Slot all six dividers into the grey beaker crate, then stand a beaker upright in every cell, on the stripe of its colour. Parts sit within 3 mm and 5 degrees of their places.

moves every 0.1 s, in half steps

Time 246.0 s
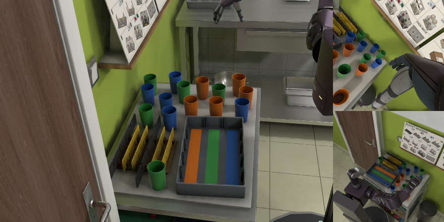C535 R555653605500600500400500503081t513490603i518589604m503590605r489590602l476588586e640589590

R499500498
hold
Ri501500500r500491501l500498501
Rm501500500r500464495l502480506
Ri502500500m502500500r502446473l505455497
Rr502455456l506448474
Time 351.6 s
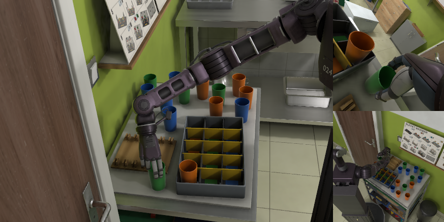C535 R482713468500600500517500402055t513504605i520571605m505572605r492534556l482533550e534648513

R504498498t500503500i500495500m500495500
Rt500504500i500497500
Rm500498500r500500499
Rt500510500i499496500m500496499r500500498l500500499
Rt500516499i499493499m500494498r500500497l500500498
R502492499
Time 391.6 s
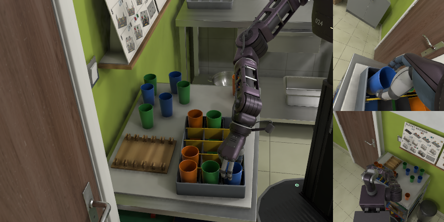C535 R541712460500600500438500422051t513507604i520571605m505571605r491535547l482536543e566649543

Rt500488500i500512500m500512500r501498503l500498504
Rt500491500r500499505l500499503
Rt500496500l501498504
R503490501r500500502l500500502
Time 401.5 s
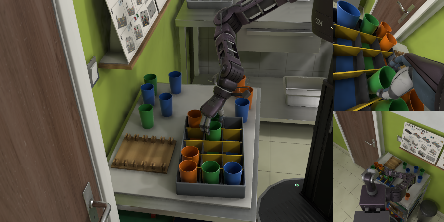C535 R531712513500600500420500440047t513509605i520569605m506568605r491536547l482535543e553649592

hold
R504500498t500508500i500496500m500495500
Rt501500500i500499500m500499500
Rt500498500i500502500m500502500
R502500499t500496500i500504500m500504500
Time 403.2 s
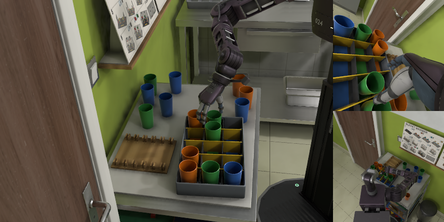C535 R529698516500600500420500440074t513496605i520582605m506582605r492534555l482533550e550643596

R446476569500504500500e498464561
R439500582500504500500e506474564
R438512584500504500500e510480559
R437516583500504500500
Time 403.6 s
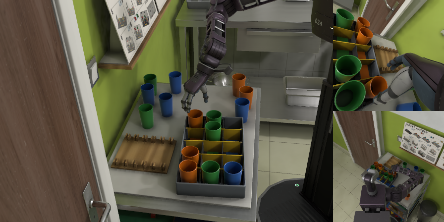C535 R516698532500600500418500443074t513496605i520582605m506582605r492534556l482533550e551637608

R436516581
R435518583500504500500
R438518584
R436516585501504502500
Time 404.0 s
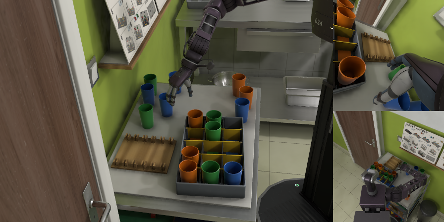C535 R503702549501600500417500444074t513496605i520582605m506582605r492534556l482533550e553635616

R437516583501504502500
R440516579501504502500
R451514565e497488504
R465508547500502500500
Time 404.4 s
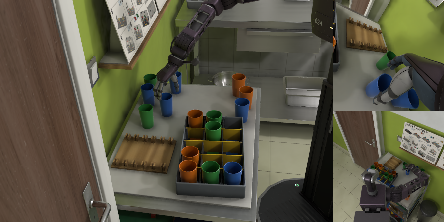C535 R492705563500600500416500446074t513496605i520582605m506582605r492534556l482533550e554633619

R481502525500502500500
R493500510
hold
hold
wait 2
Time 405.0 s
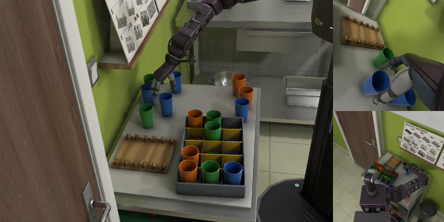C535 R489705566500600500415500447074t513496605i520582605m506582605r492534556l482533550e554632619

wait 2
R504500498
hold
R504498498
hold
R504500498t500504500i500495500m500495500
R504516498
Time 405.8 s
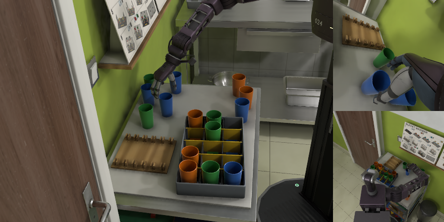C535 R490706566500600500415500447069t513498605i520580605m506580605r492534556l482533550e554632619

R503532496t500504500i500495500
R503536496t500504500i500495500m500495500
R504528498t500504500i500495500m500495500
R504514498i500495500m500495500
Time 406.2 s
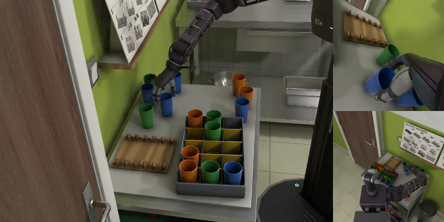C535 R490712566500600500415500447058t513503605i520574605m506574605r492534556l482533550e554635616

Rt500503500i500495500m500495500
Rt500504500i500495500m500495500
Ri500495500m500495500
Rt500504500i500495500m500495500
Rt500502500i500499500m500498500
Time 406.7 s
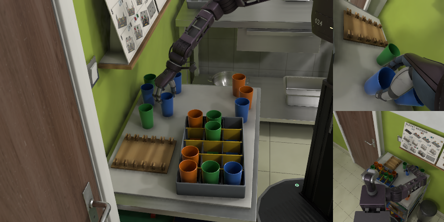C535 R490713566500600500415500447050t513505605i520567605m506569606r492534556l482533550e554636616

Rt500508500i499497500m500496499r500500498l500500499
Rt500515499i499495499m500494498l501500498
Rt500516499i499494499r500500497
R502490499t501516498i500492499m500491498l501500498
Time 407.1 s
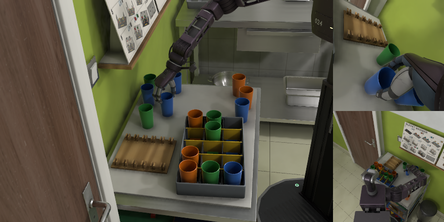C535 R490713566500600500415500447048t512507605i520567605m506568605r492534553l483533548e554636616

R502474499r500500498l500500498
R505448496r500500498l500500498
R510420489r500500498l500500498
R519404474
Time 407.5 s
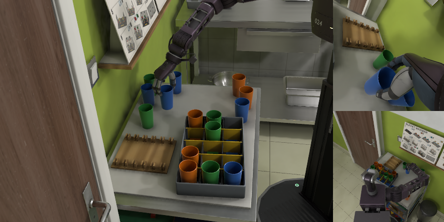C535 R490704565500600500415500447048t513507604i520566605m506568605r492533551l482533546e554632620

R531402452t501516499r500500498l500501498
R543422431
R551444416500502500500e488486484
R557466405r500501498l500501499e482498466
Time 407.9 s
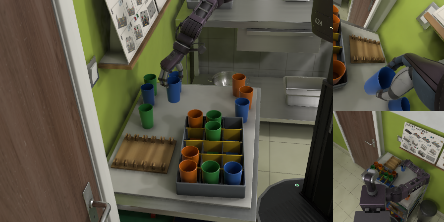C535 R499687551500600500415500448048t513507605i520566605m506568605r492533549l482534544e553627620

R560484401e478506453
R563492398500502500500
R563496400
R563496400
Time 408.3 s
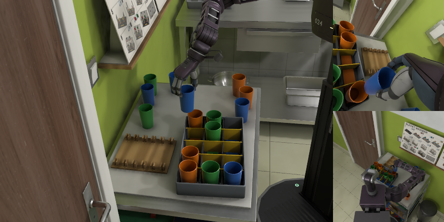C535 R511685531500600500414500449048t513507605i520566605m506568605r492534548l482535544e549629609

R562496400i499493499r500501499l500500499
R561494399500502500500e484514415
R563494398e487510411
R561494399500502500500e492508407
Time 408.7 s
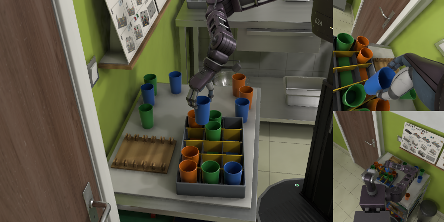C535 R523684510500600500414500449048t513507605i520566605m506568605r492535547l482535543e546632593

R563496400e494492401
R562496400e495468394
R563494400500502500500e500452387
R561496403e509452387
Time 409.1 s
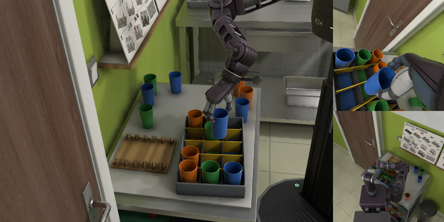C535 R533684493500600500413500450048t513507605i520566605m506568605r492535547l482535543e545628571

R559496404e521468393
R549504422e524478414
R531516452e519490442
R515522480
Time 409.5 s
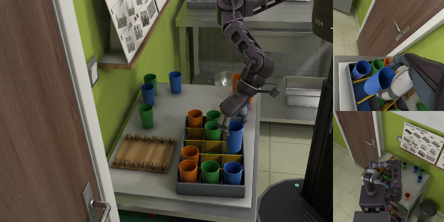C535 R543686477500600500413500451048t513507605i520566605m506568605r492535547l482535543e549623554

hold
hold
hold
hold
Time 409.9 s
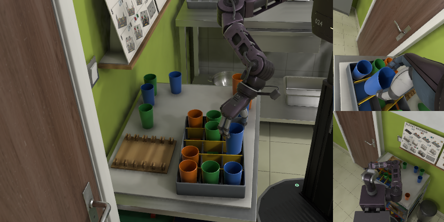C535 R543687477500600500413500451048t513507605i520566605m506568605r492535547l482535543e550623553

R502514499
R500532500500502500500
R500564500
R499584498
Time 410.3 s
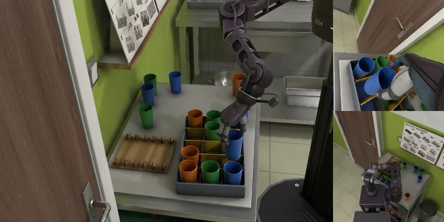C535 R543696477501600500413501452048t513507605i520566605m506568605r492535547l482535543e551628552

R504592498e523554487
R504580498e523544487
R503556501
R503534501
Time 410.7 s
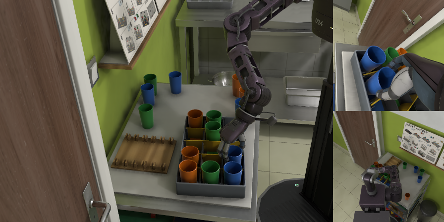C535 R543710477500600500413501451048t513507605i520566605m506568605r492535547l482535543e555637550

R503516501
hold
hold
R502500499t502512499i499495499m500494499r500501500
Rt500504500i500498500m500498500
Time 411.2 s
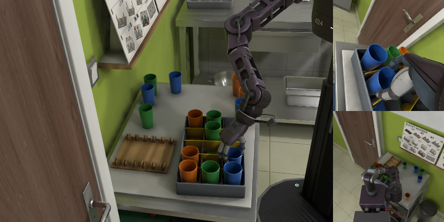C535 R543712477500600500413500451048t513507605i520566605m506568605r492535547l482535543e556639550

Rt500499500i500501500m500501500r500499500
Rt500497500i500503500m500503500r500499500
Rt500495500i500505500m500505500
Rt500488500i500516500m500515500r500500503l500500502
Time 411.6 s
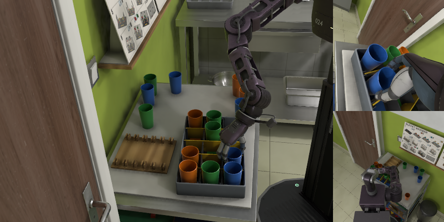C535 R543712477500600500413500451056t513503605i520571605m506572605r492535547l482535543e556639550

Rt500491500i500513500m500512500r500499503l500499503
Rt500496500r500499506l501498505
R503496501l500499503
R501484502
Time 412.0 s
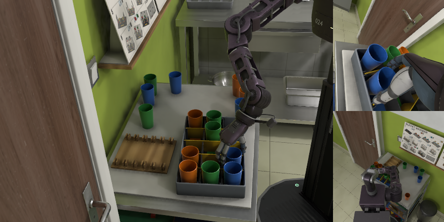C535 R543712477500600500413500451074t513496605i520582605m506582605r492534552l482533547e556639550

R500470509r500500502l500500501
R491462537500502500500r500500502l501500503
R479462569500504500500e460468565
R470474596500504500500e458468584
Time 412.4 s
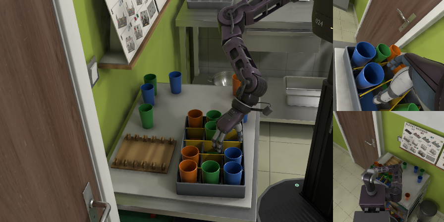C535 R540704486500600500412500453073t513496605i520582605m506583605r492534555l482533550e551634557

R468488606500504500500
R467496608500506500500
R468498606
R468498606502504499500e489484598
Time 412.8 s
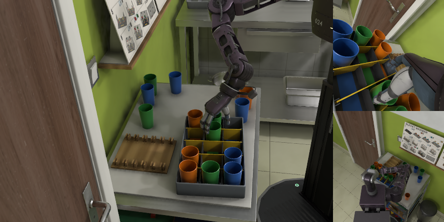C535 R532704508500600499410500456073t513496605i520582605m506583605r492534555l482533550e545631577

R469498607502504499500e494478596
R469498607500506500500e500478595
R467498608501506502500
R467498608503506501500
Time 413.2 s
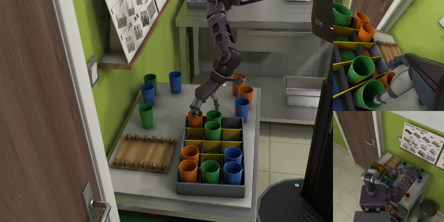C535 R525703530500600500409500459073t513496605i520582605m506583605r492534555l482533550e545627597

R469496607502504499500
R468496606500504500500e525476592
R467496608500506500500e529476586
R466498607e533476580
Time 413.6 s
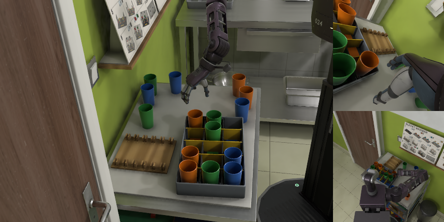C535 R518703552500600500407500462073t513496605i520582605m506583605r492534555l482533550e550623615

R469498607502506499500
R468496606
R467496608501506502500
R467498608
